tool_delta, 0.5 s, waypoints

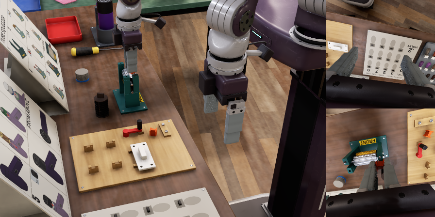R -95 626 1114, 0 100 0, 29 0 -96, 18. L 113 517 697, 0 100 1, 29 0 -96, 94. Base. Camera 767, 0 57 82, 100 0 0

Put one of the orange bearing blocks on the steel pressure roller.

R498499510500500499482 L499500500499500500500 B501501499
